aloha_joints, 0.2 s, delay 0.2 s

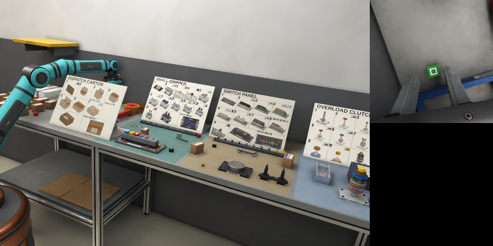R joints 8 34 58 -15 87 -95, 972 -186 66, -1 -26 -97, -100 5 0, 38. Base. Camera -656 -1514 601, 86 40 -32, 45 -89 9
[0.140, 0.592, 1.005, -0.259, 1.517, -1.653, 0.34, 0.000, 0.000, 0.000]

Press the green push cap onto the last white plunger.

[0.141, 0.588, 1.078, -0.260, 1.449, -1.646, 0.34, 0.000, 0.000, 0.000]
